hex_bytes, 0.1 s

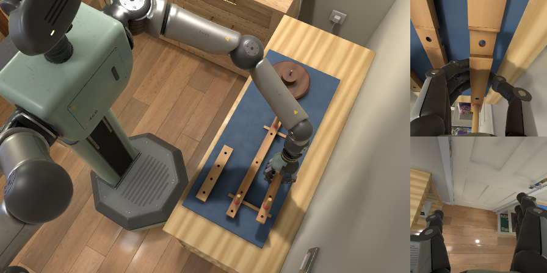R -271 963 -125, 58 67 -47, -33 -34 -88, 126, tips 0 -75 145, 23 74 147, 0 74 147, -23 74 147. L 252 1333 345, -13 96 -26, 90 0 -44, 26, tips 0 23 144, 23 -20 147, 0 -20 146, -23 -20 146. Base. Camera 1417, -1 93 36, 100 1 0

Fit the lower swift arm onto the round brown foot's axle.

8037FA7FA8008008000008008008008008008008008008008008008008EA83B74E7DE80A788E9D800800800800800800800800800800800800800800800
